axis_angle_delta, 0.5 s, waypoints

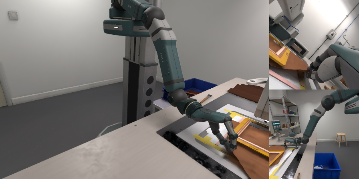R 131 757 817, 8 70 -71, 8 70 71, 0, tips 15 37 125, 21 50 126, 4 51 126. Camera 598 869 1142, -56 -73 -38, -80 59 5

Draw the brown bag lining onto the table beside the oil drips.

position: -0.1 -1.2 1.5; thumb: 0.1 2.0 -0.7; index: -0.2 -1.2 -0.6; middle: 0.0 -0.8 -0.3
